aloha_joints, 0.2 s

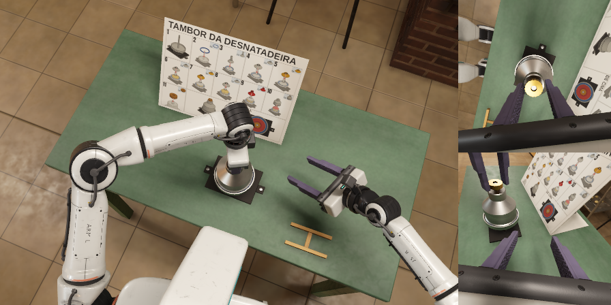R joints 108 71 -113 115 -63 31 -30, 509 -166 137, 43 69 -58, 84 -54 0, 70. L joints 123 7 -116 76 -53 81 166, 485 19 169, 0 1 -100, 95 31 1, 45. Torso joints 329. Camera 118 -45 1210, 35 7 -93, 22 -98 0
[2.152, 0.125, -2.024, 1.332, -0.921, 1.405, 2.905, 0.35, 1.881, 1.241, -1.979, 2.005, -1.097, 0.538, -0.531, 0.55, 0.329]

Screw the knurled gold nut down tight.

[2.152, 0.125, -2.025, 1.333, -0.921, 1.403, 2.916, 0.04, 1.881, 1.242, -1.979, 2.005, -1.097, 0.538, -0.531, 0.55, 0.329]
